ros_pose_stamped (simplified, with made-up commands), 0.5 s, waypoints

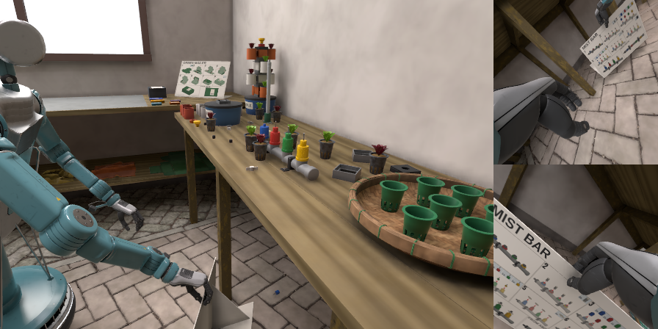R 670 -312 332, 26 -13 -96, 85 -44 29, 0, tips 14 40 123, 22 52 125, 5 52 125. L 478 194 354, 14 -9 -99, -86 49 -17, 33, tips 15 -23 124, 24 -71 126, 6 -71 126. Base. Camera 507 -1055 1078, 36 87 -34, 92 -39 1
right_pose: {position: {x: 0.6705, y: -0.3120, z: 0.3322}, orientation: {x: 0.844, y: 0.517, z: 0.077, w: 0.124}}
right_gripper: {position: 0.0000}
right_thumb: {thumb_x: 0.0142, thumb_y: 0.0404, thumb_z: 0.1232}
right_index: {index_x: 0.0225, index_y: 0.0520, index_z: 0.1255}
right_middle: {middle_x: 0.0051, middle_y: 0.0520, middle_z: 0.1247}
left_pose: {position: {x: 0.4775, y: 0.1941, z: 0.3544}, orientation: {x: -0.501, y: 0.861, z: -0.075, w: 0.040}}
left_gripper: {position: 0.0335}
left_thumb: {thumb_x: 0.0155, thumb_y: -0.0228, thumb_z: 0.1238}
left_index: {index_x: 0.0236, index_y: -0.0711, index_z: 0.1255}
left_middle: {middle_x: 0.0060, middle_y: -0.0715, middle_z: 0.1256}
base: {forward: 0.0000, left: 0.0000, turn_left: 0.000}

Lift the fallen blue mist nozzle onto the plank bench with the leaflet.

right_pose: {position: {x: 0.6634, y: -0.3024, z: 0.3322}, orientation: {x: 0.817, y: 0.558, z: 0.083, w: 0.121}}
right_thumb: {thumb_x: 0.0182, thumb_y: 0.0705, thumb_z: 0.1072}
right_index: {index_x: 0.0190, index_y: 0.0333, index_z: 0.1165}
right_middle: {middle_x: 0.0050, middle_y: 0.0362, middle_z: 0.1149}
left_pose: {position: {x: 0.4775, y: 0.1942, z: 0.3545}, orientation: {x: -0.501, y: 0.861, z: -0.076, w: 0.040}}
left_gripper: {position: 0.0340}
left_thumb: {thumb_x: 0.0156, thumb_y: -0.0227, thumb_z: 0.1239}
left_middle: {middle_x: 0.0060, middle_y: -0.0714, middle_z: 0.1257}
base: {forward: 0.0002, left: 0.0001, turn_left: 0.000}
